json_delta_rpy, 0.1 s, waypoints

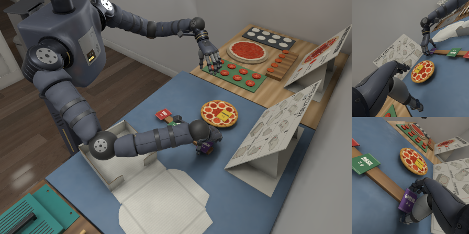R 635 -167 25, 0 0 -100, 43 90 0, 80, tips 15 -1 124, 21 94 125, 4 94 126, -13 95 122, -28 95 106. L 590 185 152, 20 -30 -93, -51 78 -36, 96, tips 15 12 123, 21 -105 124, 4 -107 125, -13 -107 122, -28 -104 102. Base. Camera 614 -795 821, -12 68 -72, 98 20 3

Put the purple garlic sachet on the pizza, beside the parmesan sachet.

{"right": {"position": {"x": 0.0, "y": -0.4, "z": 0.2}, "grip": 0.74, "thumb": {"thumb_x": 0.0, "thumb_y": 5.9, "thumb_z": 0.0}, "index": {"index_x": 0.0, "index_y": -4.9, "index_z": 0.0}, "middle": {"middle_x": 0.0, "middle_y": -4.9, "middle_z": 0.0}, "ring": {"ring_x": 0.0, "ring_y": -4.4, "ring_z": 0.0}, "little": {"little_x": 1.0, "little_y": -8.2, "little_z": 2.9}}, "left": {"position": {"x": 0.0, "y": -0.2, "z": 0.0}, "thumb": {"thumb_x": 0.2, "thumb_y": -0.1, "thumb_z": 0.2}, "index": {"index_x": -0.9, "index_y": -0.1, "index_z": -0.3}, "middle": {"middle_x": 0.0, "middle_y": -0.1, "middle_z": -0.6}, "ring": {"ring_x": -0.1, "ring_y": -0.2, "ring_z": 0.0}, "little": {"little_x": 0.0, "little_y": 0.3, "little_z": 0.1}}, "base": {"forward": 1.1, "left": 0.0, "turn_left": 0.0}}
